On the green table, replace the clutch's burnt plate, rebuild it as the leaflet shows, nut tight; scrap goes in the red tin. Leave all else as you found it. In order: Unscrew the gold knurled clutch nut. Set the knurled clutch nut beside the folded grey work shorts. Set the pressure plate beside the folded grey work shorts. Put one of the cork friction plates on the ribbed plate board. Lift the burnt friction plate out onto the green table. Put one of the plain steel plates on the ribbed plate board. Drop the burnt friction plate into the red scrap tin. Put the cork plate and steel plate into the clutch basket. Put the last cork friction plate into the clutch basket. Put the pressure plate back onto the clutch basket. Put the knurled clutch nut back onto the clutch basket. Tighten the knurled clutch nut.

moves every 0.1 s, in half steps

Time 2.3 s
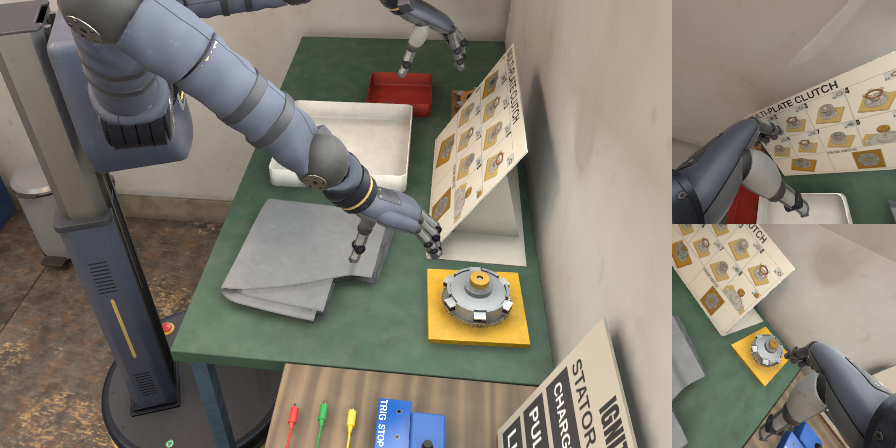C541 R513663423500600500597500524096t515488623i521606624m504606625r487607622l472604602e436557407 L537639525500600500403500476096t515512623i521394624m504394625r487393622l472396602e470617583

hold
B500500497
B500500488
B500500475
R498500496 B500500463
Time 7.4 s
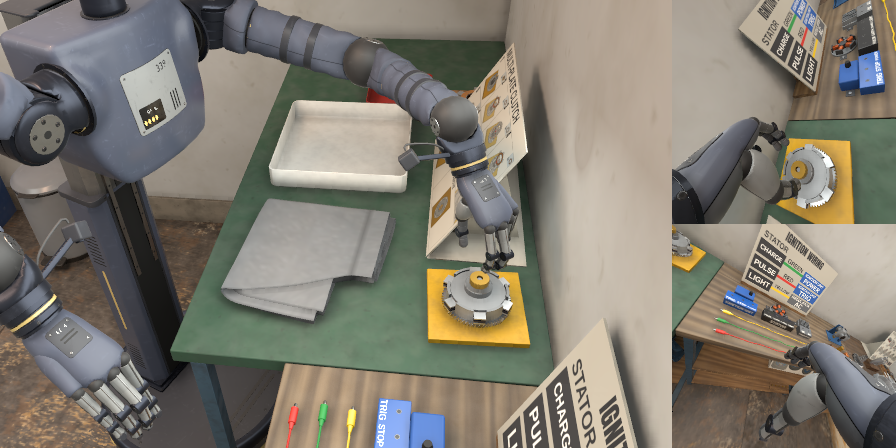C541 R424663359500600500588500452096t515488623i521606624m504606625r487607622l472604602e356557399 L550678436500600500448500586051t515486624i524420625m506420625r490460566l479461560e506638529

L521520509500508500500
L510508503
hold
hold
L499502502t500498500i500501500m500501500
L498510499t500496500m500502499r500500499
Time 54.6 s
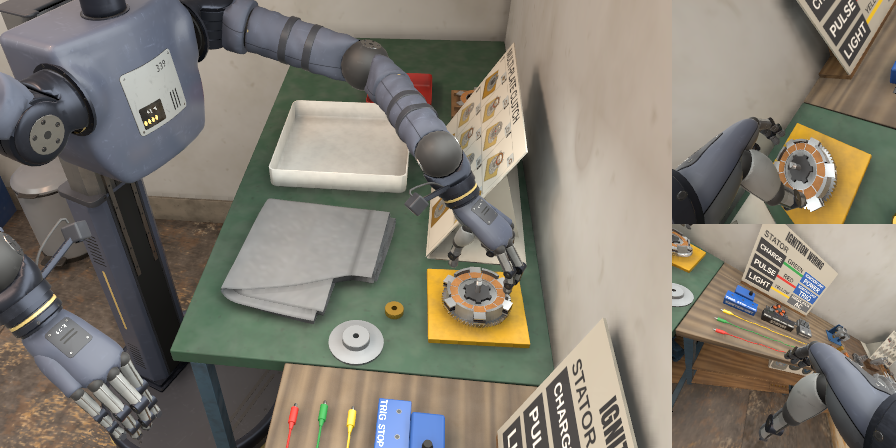C541 R424663359500600500588500452096t515488623i521606624m504606625r487607622l472604602e356557399 L552689436500600500418500557096t515510623i523393620m506401623r490457587l479462570e505638526

Lt499532483i497473487m498465485r496419533l492438538
Li498484490m499479489r497427509l490418506
Lt501507492m499490493r502460493l492439485
Lt501503497r502483492l500476485
Lr502491495l501494494
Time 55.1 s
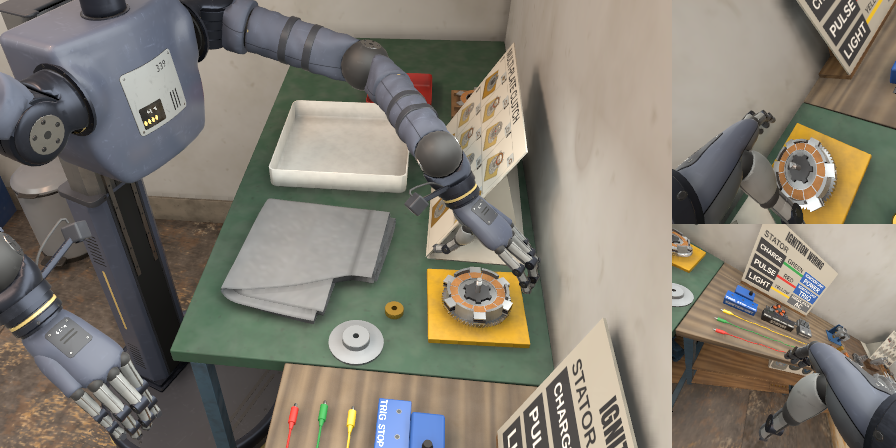C541 R424663359500600500588500452096t515488623i521606624m504606625r487607622l472604602e356557399 L552689435500600500418500557096t515536606i521370607m504370608r487373607l469378588e505638526

L500504500501500498500t500496504i500506505m500504504r501501503l503502502
L499510502505500497500r500504504
L496524502509500492500t500496504i500506505m500505504r500505504
L496538502512500489500t500496503m500504503
L497546500509500492500i500501500m500500501
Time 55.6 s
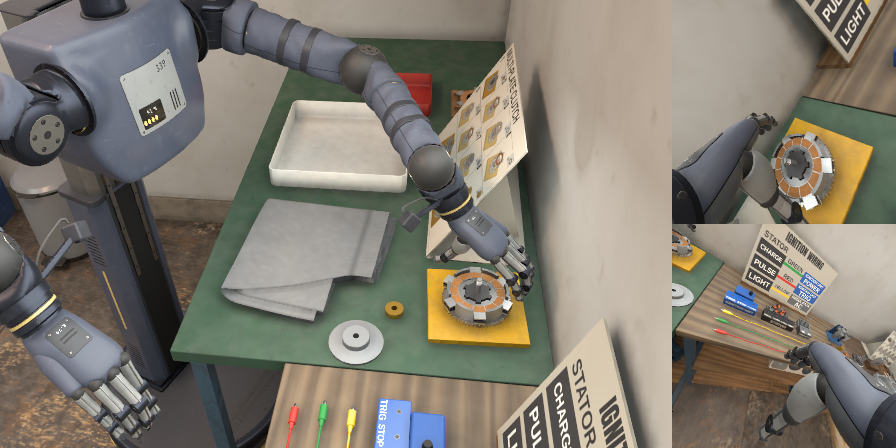C541 R424663359500600500588500452096t515488623i521606624m504606625r487607622l472604602e356557399 L551695436506600506418501557096t515530612i521377613m504376614r487376610l471381590e505639525

L498546499504500495500i500503501m500501500r500501501
L500540500t500501500i500501500m500501501
L499532502t500501499
L499520502500500500500t500497502i500501501m500502501
Li500502501
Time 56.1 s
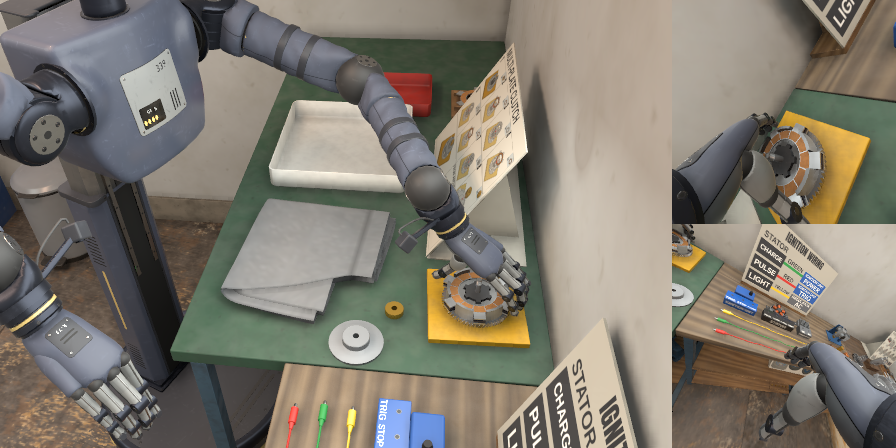C541 R424663359500600500588500452096t515488623i521606624m504606625r487607622l472604602e356557399 L551704436507599507418501557096t515529613i521379614m504378615r487377611l471381590e503644523

Lt500496502i500502501
Lt500501499i500501501m500502502r500503503l501501501
Lt500499501i500501502m500503503r500505504l501503503
Lt500499501i500502502m500504503r500506504
Li501504503m500504503r500506504l500503503
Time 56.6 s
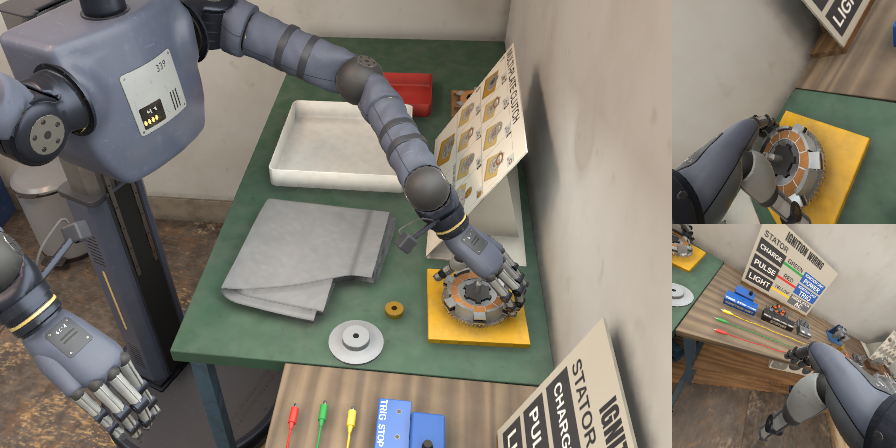C541 R424663359500600500588500452096t515488623i521606624m504606625r487607622l472604602e356557399 L551704436507599507418501557096t515526615i521381616m504382618r487382615l472383593e503644523

Lt500499501i501505503m500504503r500506504l500504503
Lt500497502i500499500m500502502r500505503l500504503
Lt500496502m500499499r500506503l500504504
Lt500496503r500506503l500505504
Lt500496502r500505502l500506504
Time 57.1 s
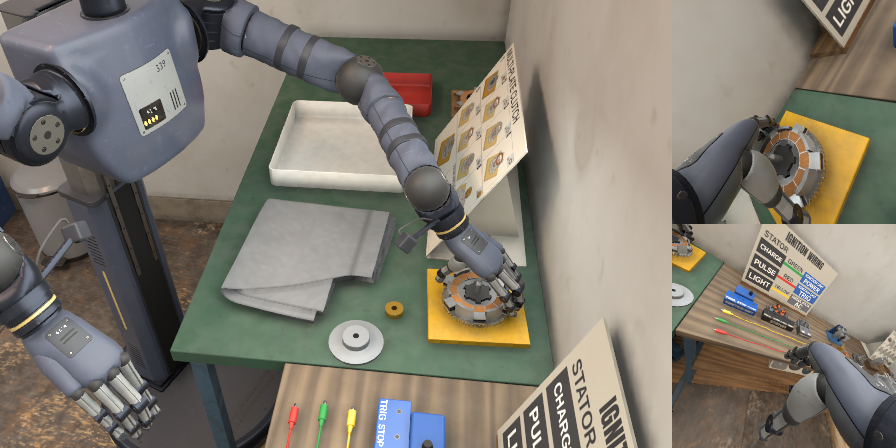C541 R424663359500600500588500452096t515488623i521606624m504606625r487607622l472604602e356557399 L551704436507599507418502557096t515522618i521381616m504382618r488392621l472391599e503644523

Lt500496502r500505501l500505503
Lt500498500i500504502m500501501r500495498l500499499
Lt500496501i500507503m500503501
hold
L501500498t500495502m500503501r500499499l500500501
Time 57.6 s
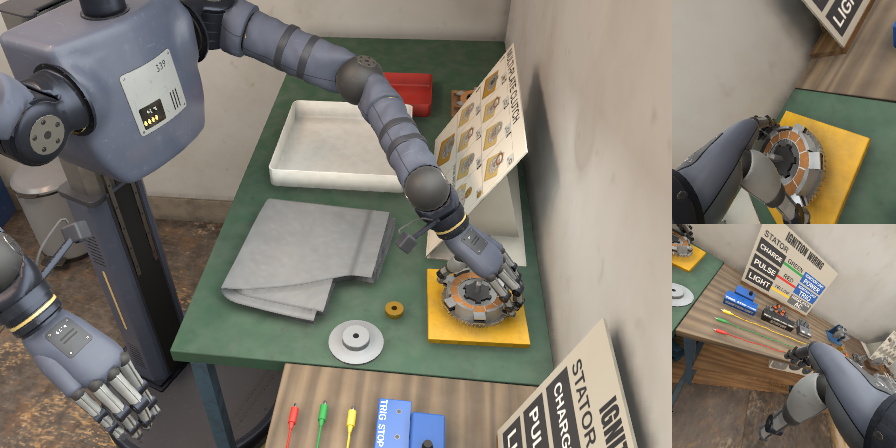C541 R424663359500600500588500452096t515488623i521606624m504606625r487607622l472604602e356557399 L551704436507599507418502557096t515519619i521383617m504383619r487388619l472391598e503644523

Ll500500501
L501494498
L502486501e506486499
L502482501
L500484500
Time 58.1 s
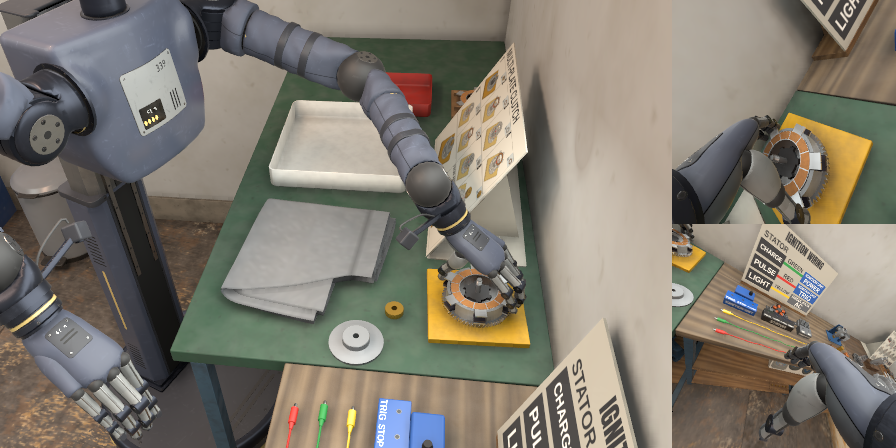C541 R424663359500600500588500452096t515488623i521606624m504606625r487607622l472604602e356557399 L552701436507599507418502557096t515520619i521383617m504383619r487388619l472391599e503642523

L498490499
hold
hold
hold
L500496503
L500490503
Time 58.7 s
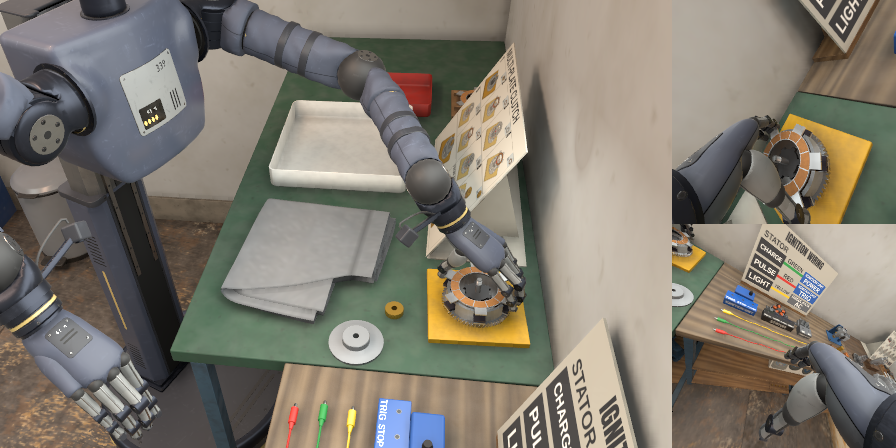C541 R424663359500600500588500452096t515488623i521606624m504606625r487607622l472604602e356557399 L552700436507599507418501557096t515520619i521383617m504383619r487388619l472391599e503641523

L500480500
L500472500
L499468502
L498470503
L486476512500496500500
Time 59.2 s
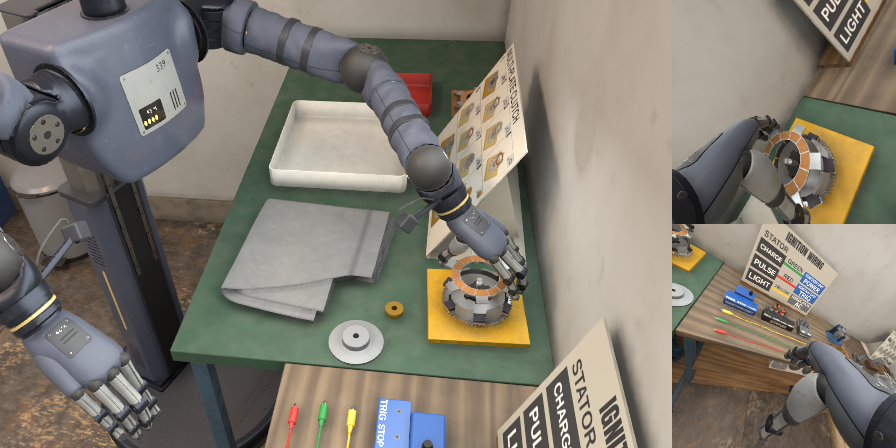C541 R424663359500600500588500452096t515488623i521606624m504606625r487607622l472604602e356557399 L551693436507599507418502557096t515520619i521383617m504383619r487388619l472391599e505639524

L470482525500494500500
L452488538500490500500
L437494550500486500500e512500553
L424498560500484503500e511500557
L417500567500482503500e508504557
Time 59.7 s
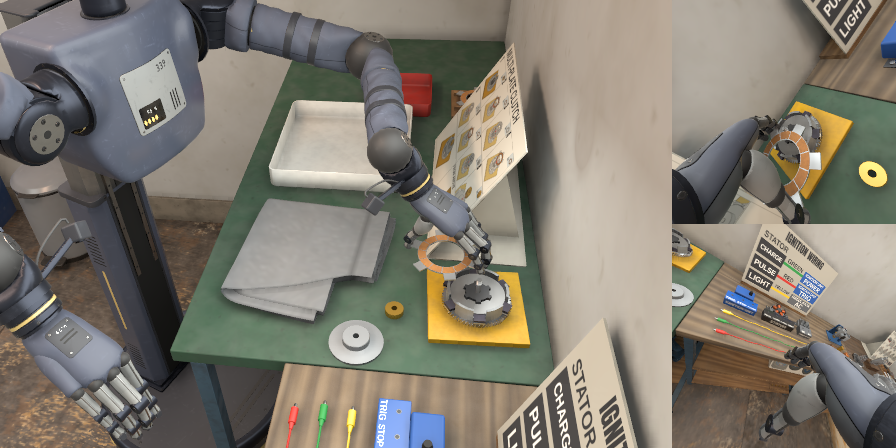C541 R424663359500600500588500452096t515488623i521606624m504606625r487607622l472604602e356557399 L535690449506600507412502547096t515520619i521383617m504383619r487388619l472391599e507638537

L414502573502480501500
L418502578502478501500
L435500589499474502500
L456502600499470502500e498506567
L480502609500466500500e496500573
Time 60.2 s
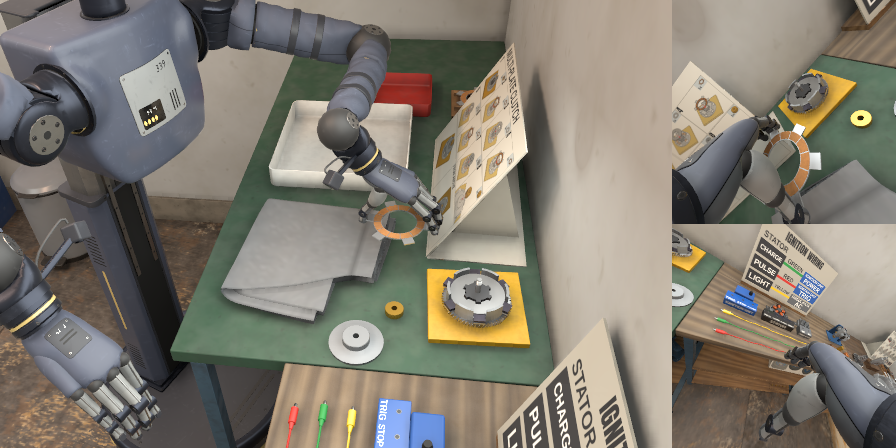C541 R424663359500600500588500452096t515488623i521606624m504606625r487607622l472604602e356557399 L518690472505600507403503525096t515520619i521383617m504383619r487388619l472391599e508641553

L499502611502464501500e493496576
L510500613499462502500
L515500614499462502500
L515502614500464500500
L516500612500464500500
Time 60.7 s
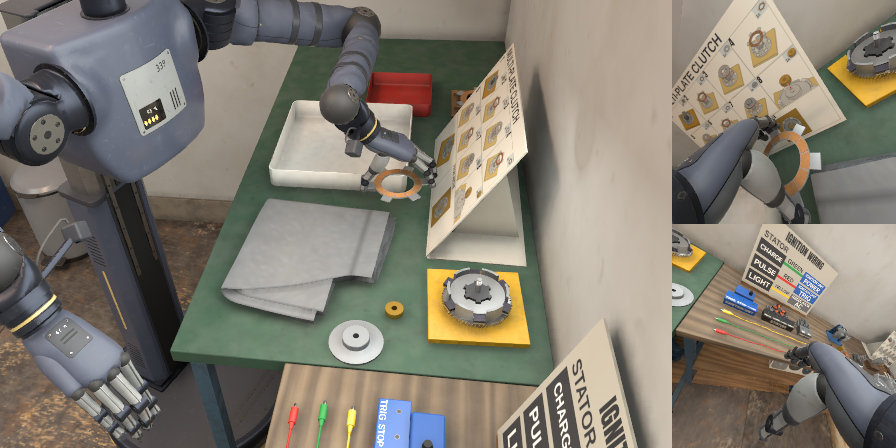C541 R424663359500600500588500452096t515488623i521606624m504606625r487607622l472604602e356557399 L521691502503600506400503492096t515520619i521383617m504383619r487388619l472391599e503641575

L516500612499462502500e471480582
L516500612499462502500
L516500612500464500500t501494502i499504502
L514500611500464500500
L514500611500462500500
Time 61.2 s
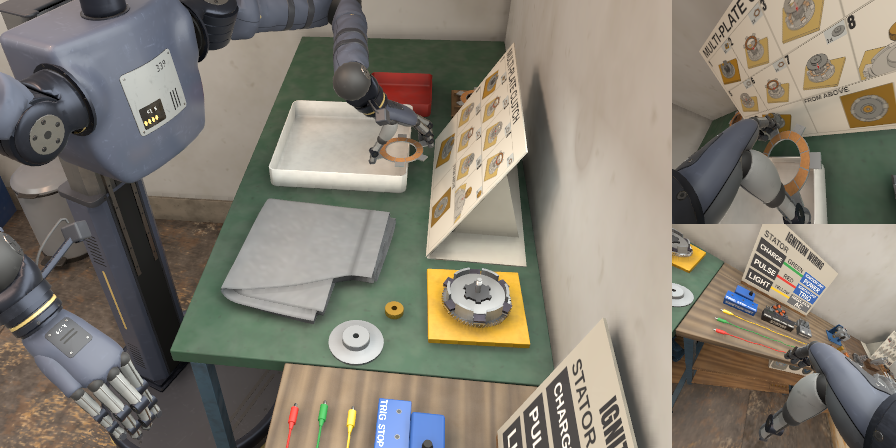C541 R424663359500600500588500452096t515488623i521606624m504606625r487607622l472604602e356557399 L525691532500600505409502458096t516519619i520383617m504383619r487388619l472391599e493635597

L516500612500462500500
L516500612500464500500
L516500612500464500500
L514500611500464500500t499495502i500504502
L515498609500464500500
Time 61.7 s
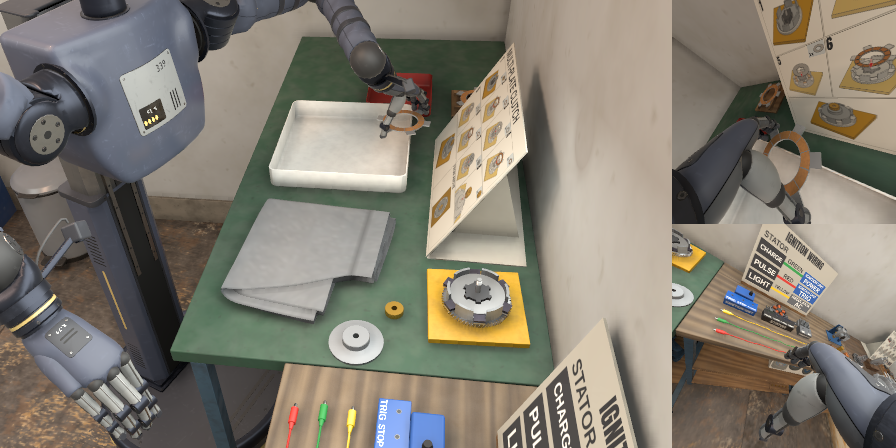C541 R424663359500600500588500452096t515488623i521606624m504606625r487607622l472604602e356557399 L528691562498600504428502430096t515520619i521383617m504383619r487388619l472391599e479627613

L517498610500462500500
L517500610500462500500
L528500606500464500500
L542500602500466500500
L559500593500468500500
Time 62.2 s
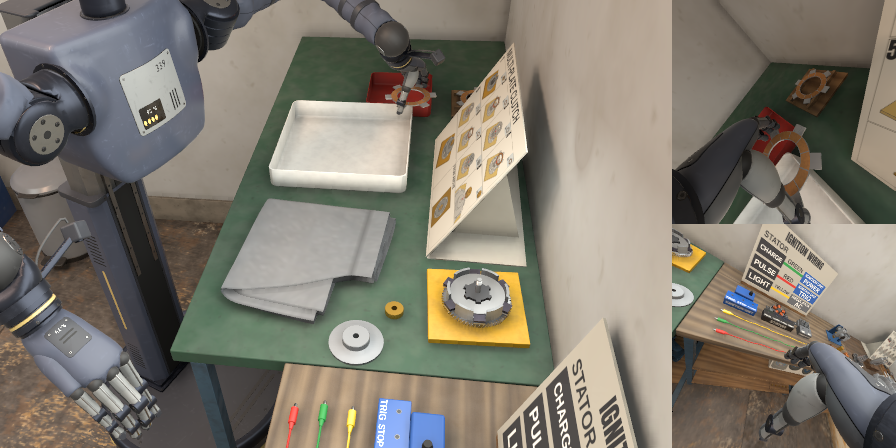C541 R423663359500600500588500452096t515488623i521606624m504606625r487607622l472604602e356557399 L536691590497600503455501410096t515520619i521383617m504383619r487388619l472391599e470620619

L574498584500470500500
L585498573501472498500
L590500564501474498500
L591504559501476498500e552524460
L586508558501478498500e557524451
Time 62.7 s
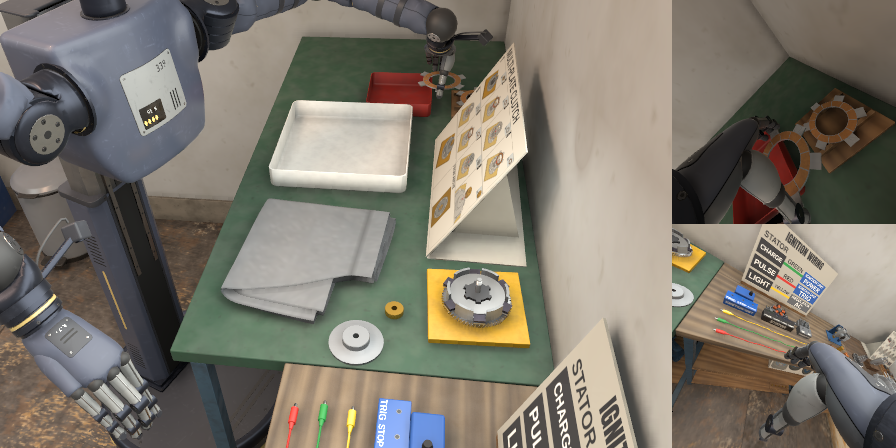C541 R424663359500600500588500452096t515488623i521606624m504606625r487607622l472604602e356557399 L559691609496600501479500402096t515520619i521383617m504383619r487388619l472391599e479626613

L574514548502482497500
L554526535503486500500
L535528520501492498500
L517524508501496498500
L504514501
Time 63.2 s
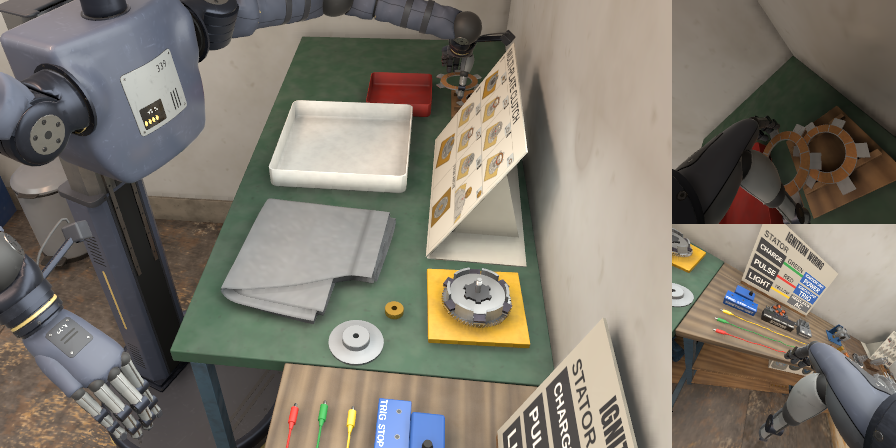C541 R424663359500600500588500452096t515488623i521606624m504606625r487607622l472604602e356557399 L569697616496600501489501401096t515520619i521383617m504383619r487388619l472391599e489631603

hold
L501500498
hold
hold
Lt499494502i501503501
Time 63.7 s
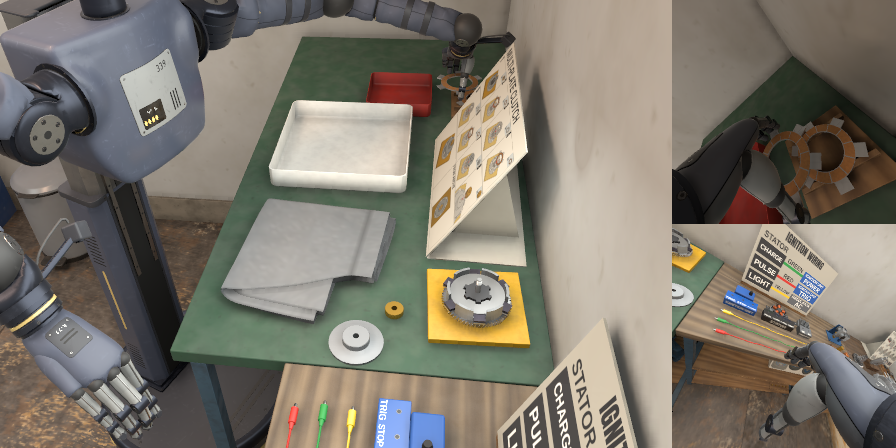C541 R424663359500600500588500452096t515488623i521606624m504606625r487607622l472604602e356557399 L569698616496600502488501401096t515520619i521383617m504383619r487388619l472391599e489632602

hold
L506500499
L515502497502502501500
L522514495
L525530494502502501500
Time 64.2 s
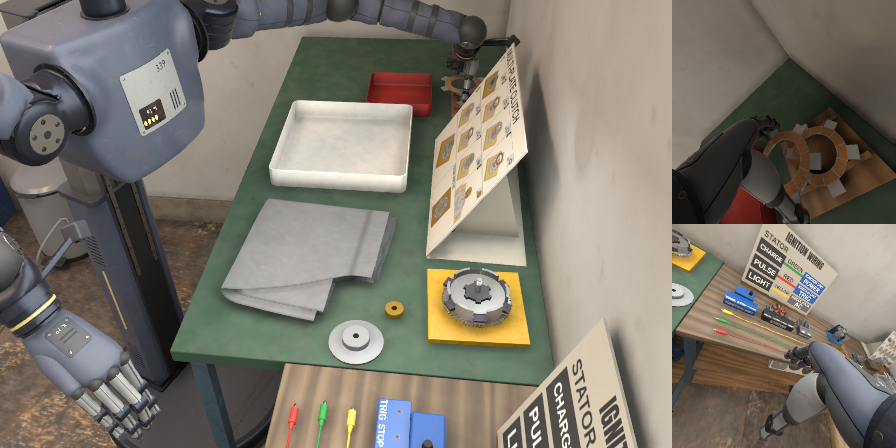C541 R424663359500600500588500452096t515488623i521606624m504606625r487607622l472604602e356557399 L573700616496600502487502401096t514519619i522383617m504383619r487388619l472391599e492633599

L518538496
L507538498
L500530500
L500522500
L499514502t500497501i500502501m500501500
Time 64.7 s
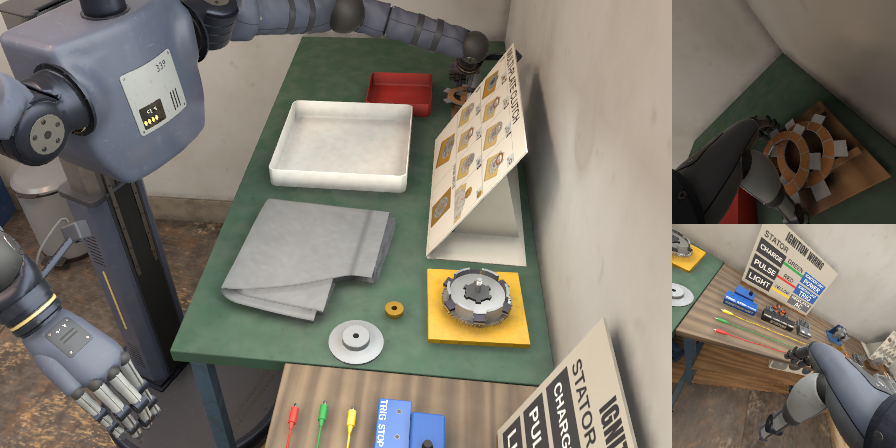C541 R424663359500600500588500452096t515488623i521606624m504606625r487607622l472604602e356557399 L574708616495600503487502401096t514519619i522383617m504383619r487388619l472391599e495638593

Lt501500500i500500501m500500501
L500502500t500502499i500498499m500499499r500498499l500499499
L500500500t500503499i500498498m500497498r500497498l500497498
Lt501504497i500497496m500496496r500495497l500496497
Lt501507496i500495496m500495496r500491494l500493494
Lt499506496i500498499m500497498r500492494l500491492
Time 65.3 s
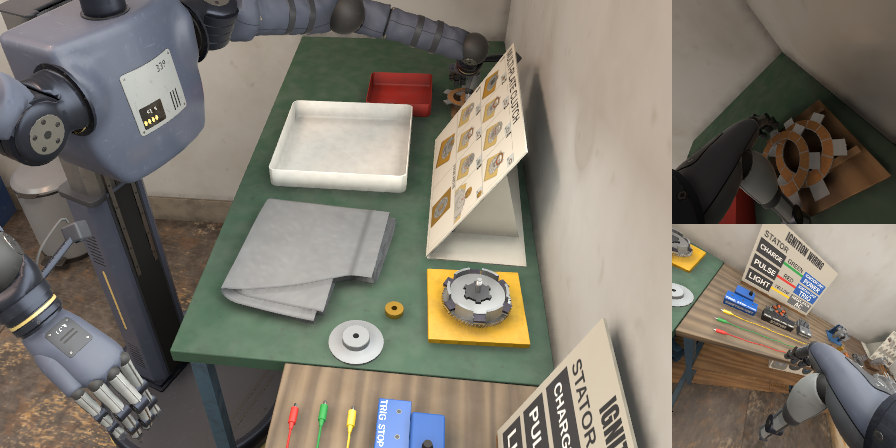C541 R424663359500600500588500452096t515488623i521606624m504606625r487607622l472604602e356557399 L574709616496600503487502401096t515525616i522378613m504378615r487382615l472388596e495638593

Lt500504497l499493493
Ll499496496
Ll499498498
hold
hold
L500486500
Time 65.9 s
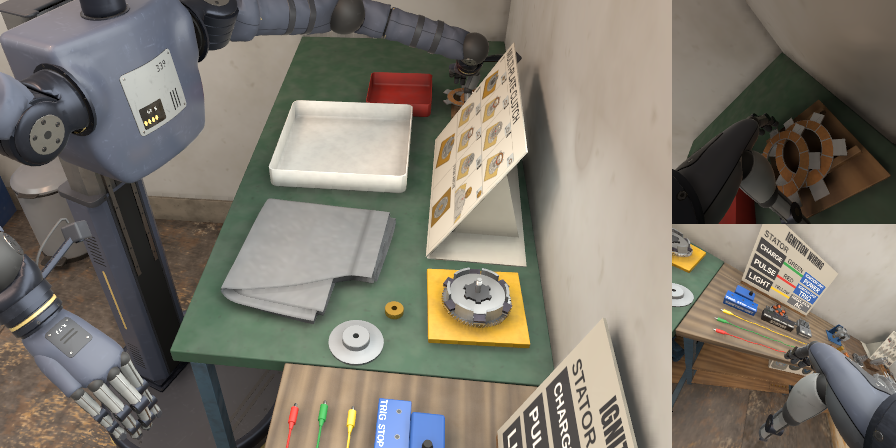C541 R424663359500600500588500452096t515488623i521606624m504606625r487607622l472604602e356557399 L574708615496600503487502401096t515529613i522378614m504377615r487377611l471382591e495638593

L498470499l500499499
L495448496500502500500
L485432493
L468430482500508500500
L448440469499512502500
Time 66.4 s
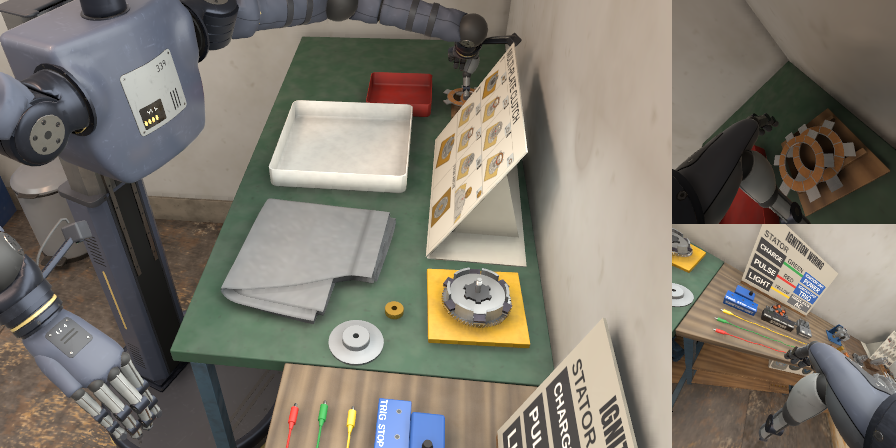C541 R424663359500600500588500452096t515488623i521606624m504606625r487607622l472604602e356557399 L571695613496600503484503401096t515529613i522378614m504377615r487377611l471381590e490632601

L427460457499518502500
L409480448499522502500
L399494443499522502500
L400500439499522502500
L404502434497524500500
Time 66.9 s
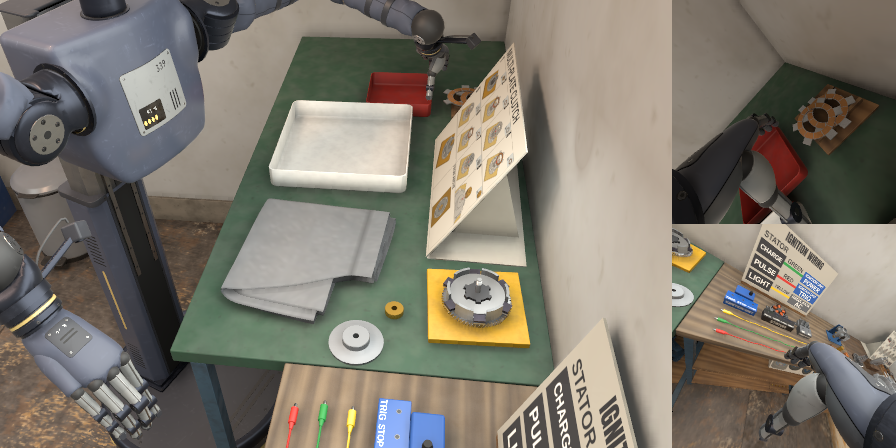C541 R424663359500600500588500452096t515488623i521606624m504606625r487607622l472604602e356557399 L548689600497600504466503406096t515529613i522378614m504377615r487377611l471381590e475623616

L409502428499528502500
L425502415498532503500
L443502401498534503500
L462502393498536503500
L475504386498538503500
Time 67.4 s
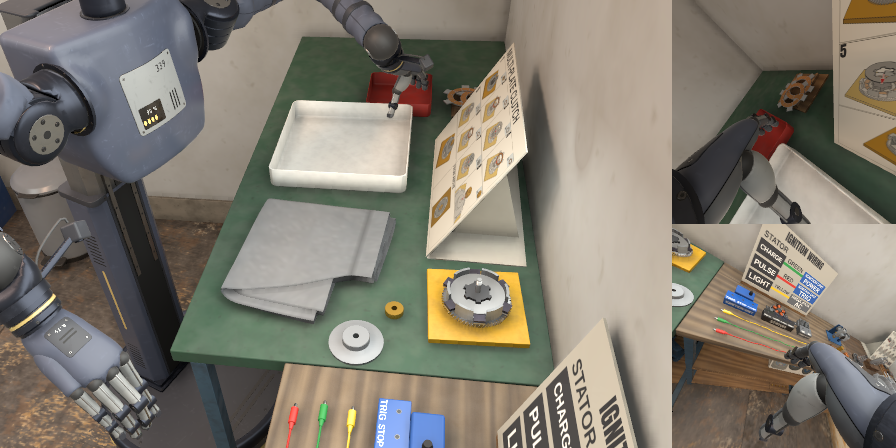C541 R423663359500600500588500452096t515488623i521606624m504606625r487607622l472604602e356557399 L531689576498600504441502420096t515529613i522378614m504377615r487377611l471381590e472622618

L482502384496538502500
L484502385497536500500e551524461
L485500386497536500500e553524453
L485498386497538500500
L483502387499538502500
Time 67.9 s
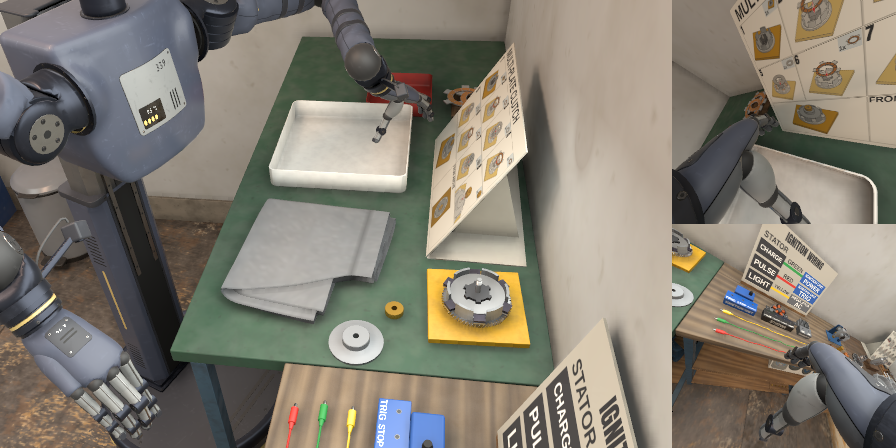C541 R424663359500600500588500452096t515488623i521606624m504606625r487607622l472604602e356557399 L526689545498600503417500445096t515529613i522378614m504377615r487377611l471381590e485629607

L485500386497538500500
L485500386497538500500
L485500386497538500500e546522429
L485500386498536499500e544520425
L484500388498536499500e539518421
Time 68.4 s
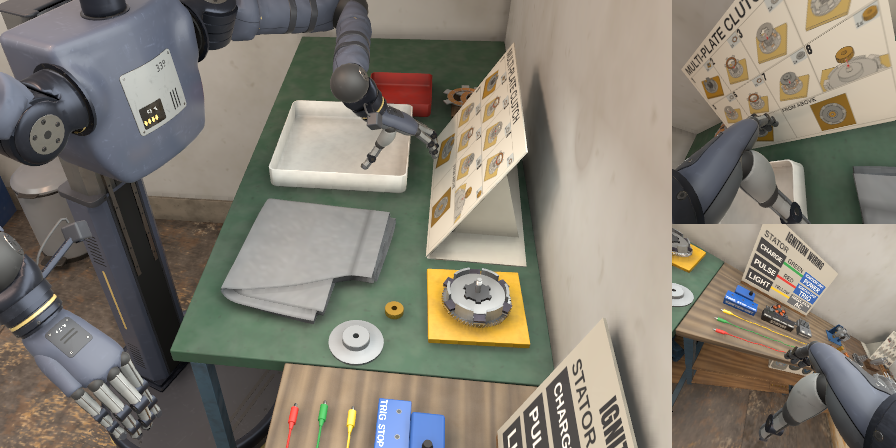C541 R424663359500600500588500452096t515488623i521606624m504606625r487607622l472604602e356557399 L523689515499600502403500477096t515529613i522378614m504377615r487377611l471381590e498637589

L483500387497538500500
L484500388497538500500
L484500388498538499500
L485500386498536499500e522508418
L488500386498536499500e517502417
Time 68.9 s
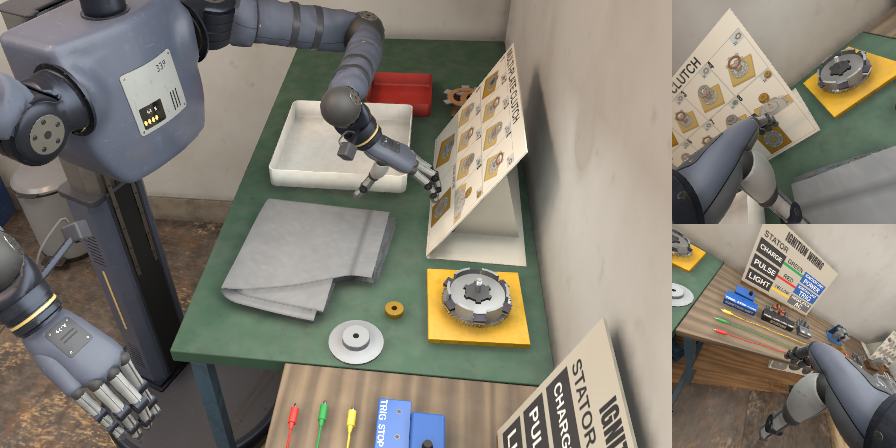C541 R424663359500600500588500452096t515488623i521606624m504606625r487607622l472604602e356557399 L519689484500600501401500511096t515529613i522378614m504377615r487377611l471381590e506641567

L497498388498536499500e514498422
L517500391497536500500
L541498397497532500500
L564498410497526500500
L581500421498522499500
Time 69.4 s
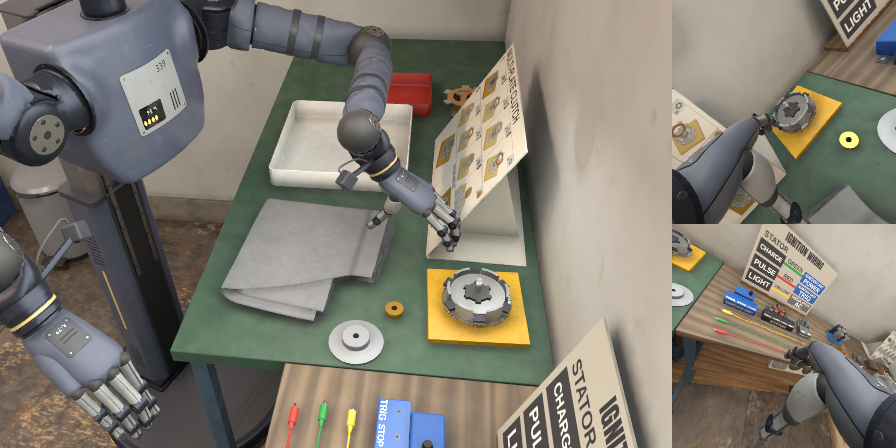C541 R424663359500600500588500452096t515488623i521606624m504606625r487607622l472604602e356557399 L526689456500600501409499541096t515529613i522378614m504377615r487377611l471381590e508640547

L590500428498520499500e499488443
L591498434497518500500e497486439
L582498442497516500500e493492441
L570500451497512498500e491494444
L551500464497508498500
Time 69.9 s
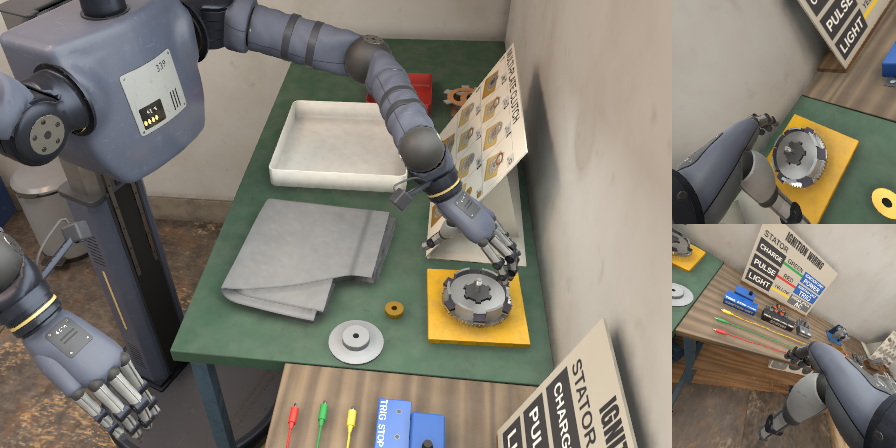C541 R424663359500600500588500452096t515488623i521606624m504606625r487607622l472604602e356557399 L547689439500600501417499555096t515529613i522378614m504377615r487377611l471381590e507637531

L535498479498506499500
L517498491
L507500498
hold
hold
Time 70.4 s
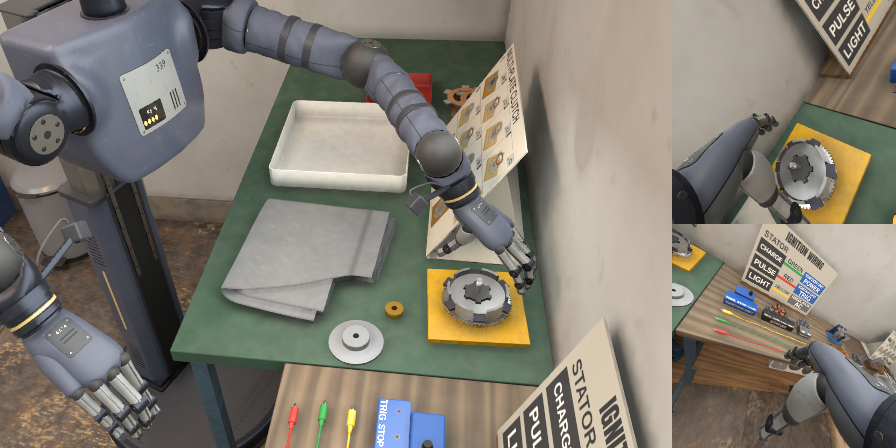C541 R424663359500600500588500452096t515488623i521606624m504606625r487607622l472604602e356557399 L552689436500600500418500557096t515529613i522378614m504377615r487377611l471381590e506637526

hold
hold
L499510502502500497500
L497522500505500494500
L496540499509500492500
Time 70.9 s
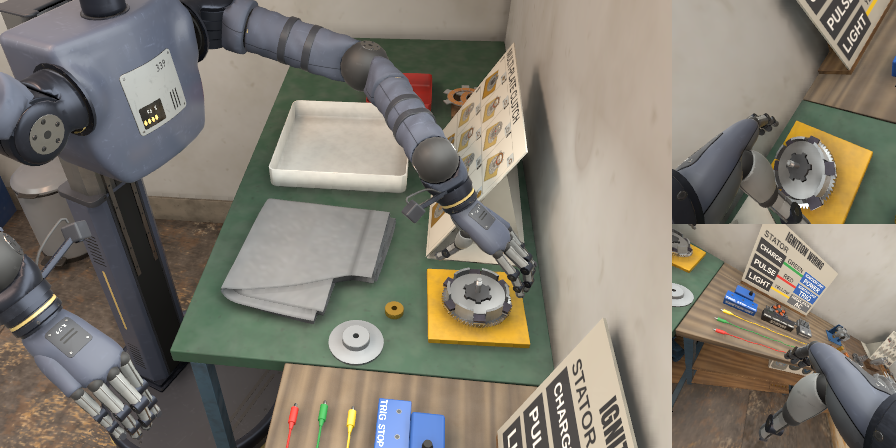C541 R424663359500600500588500452096t515488623i521606624m504606625r487607622l472604602e356557399 L552692436503600503418501557096t515529613i522378614m504377615r487377611l471381590e505638526

L497550500510500490500
L497552500508500493500
L497544500
L499536502501500498500
L499526502
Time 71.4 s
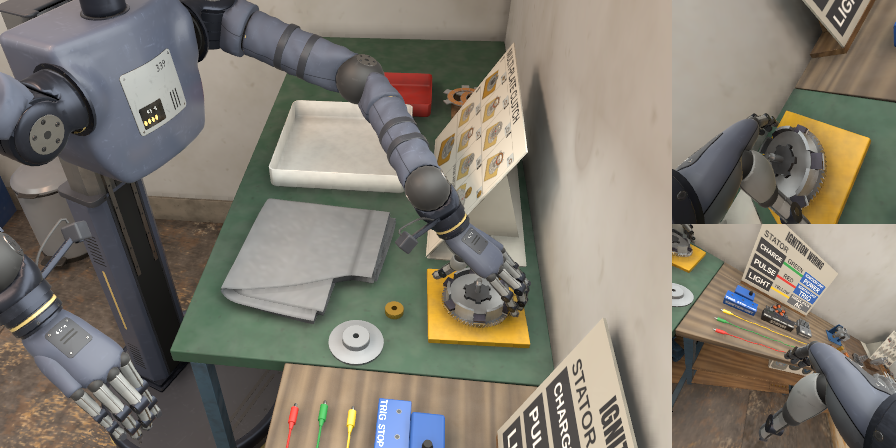C541 R424663359500600500588500452096t515488623i521606624m504606625r487607622l472604602e356557399 L551704436507599508418501557096t515529613i522378614m504377615r487377611l471381590e503643523

L500512500
L500504500
hold
Lt500498501i499505503m500505503r500503503l501504504
Lt500497502i499506504m500506504r500504503l501505505
Li500506504m500505504r500505504l500505505
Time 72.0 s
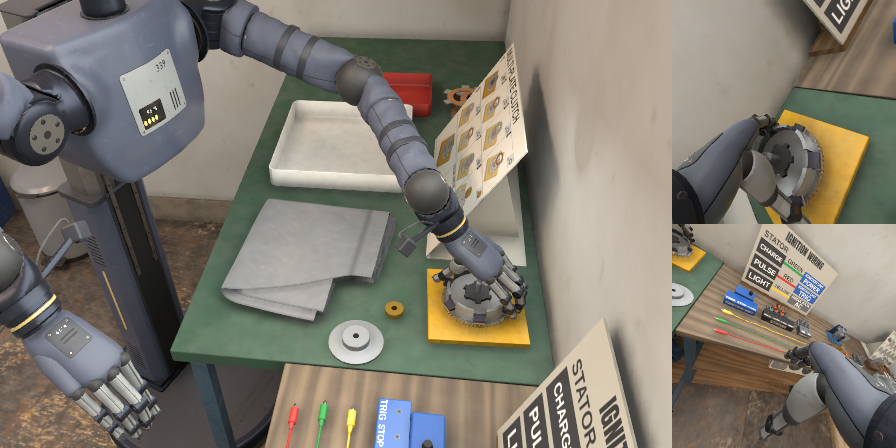C541 R424663359500600500588500452096t515488623i521606624m504606625r487607622l472604602e356557399 L551705436507599508418501557096t515528614i521381616m504381617r487380613l472384594e502644522

Li501500500m500505503r500505503l500505504
Lt500498501i500499499m500505503r500505503l500505504
Lt500497502m500501500r500505503l500504503
Lt500496503r500504503l500504503
Lt500496503r500504503l500507504
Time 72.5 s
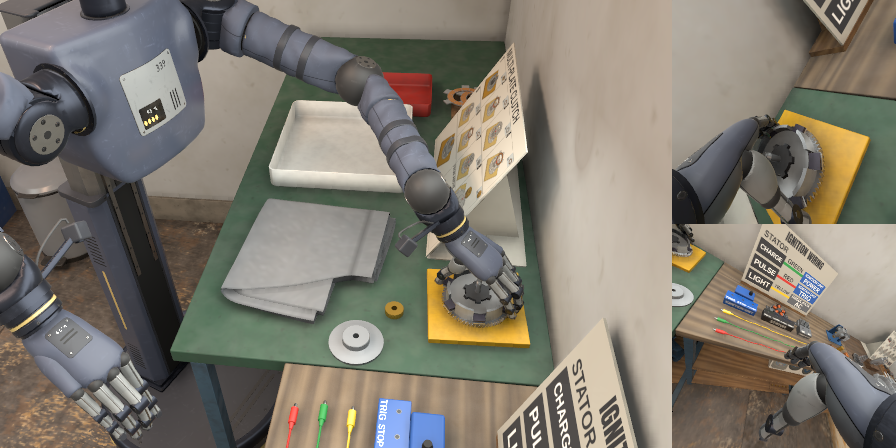C541 R424663359500600500588500452096t515488623i521606624m504606625r487607622l472604602e356557399 L551705436507599508418502557096t515523617i521381616m504383619r488387618l472392599e502644522

Lt500495503r500504503l500506504
Lt500499500r500499499l500497498
Lt500496501i500503501m500502501l500494496
Lt500495501i500504502m500503501
Lt500495502m500504501
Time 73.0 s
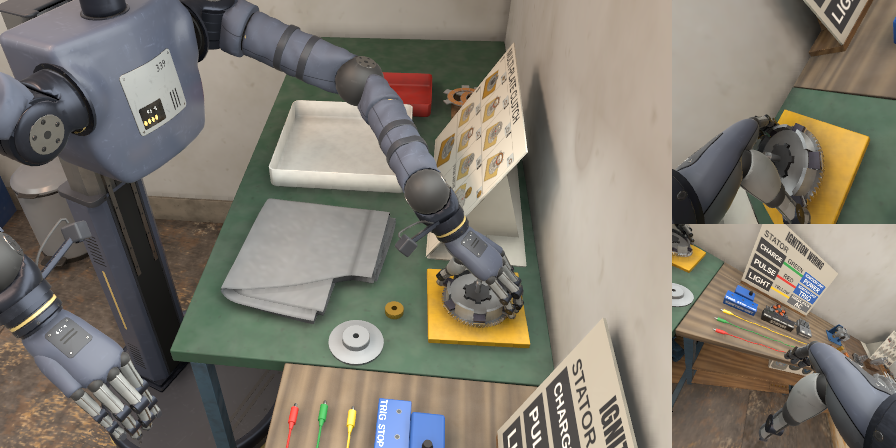C541 R424663359500600500588500452096t515488623i521606624m504606625r487607622l472604602e356557399 L551705436507599508418501557096t515519619i521382617m504383619r487387618l472393600e502644522

Li500504502m500504501r500501501l500499499
L501500498
L501494498
L500486500t500495502l499497498
L500482500e505486504
L500482500e505486504
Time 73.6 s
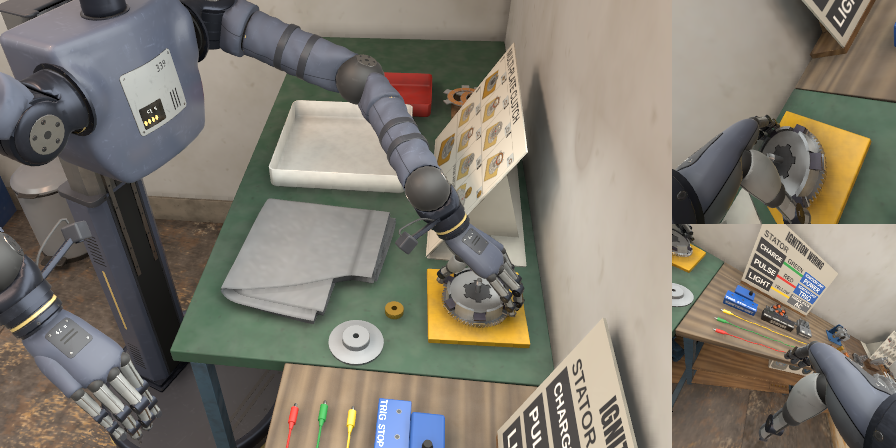C541 R424663359500600500588500452096t515488623i521606624m504606625r487607622l472604602e356557399 L552703436507599508418501557096t515520619i521383617m504384620r488388619l472394601e503643523

L500488500e503492502
hold
hold
hold
L500494500
L500488500
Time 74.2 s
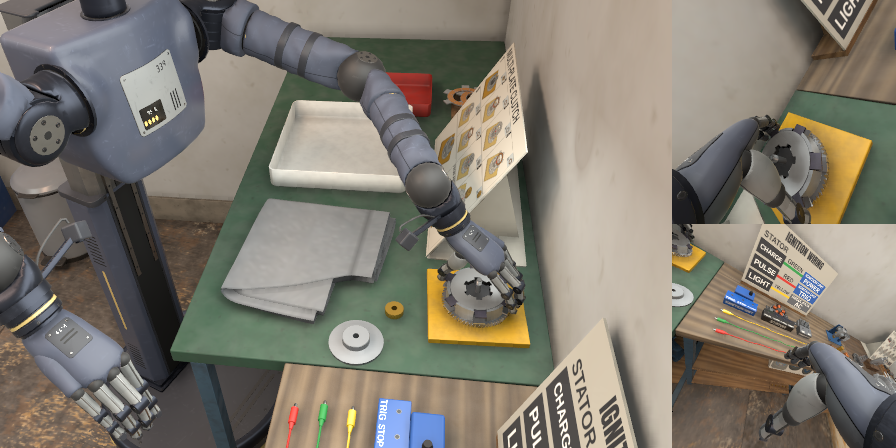C541 R424663359500600500588500452096t515488623i521606624m504606625r487607622l472604602e356557399 L552701436507599508418501557096t515520619i521383617m504384620r488388619l472393601e503642523

L500486500
L499486502
L499480502
L500474500
L500470500
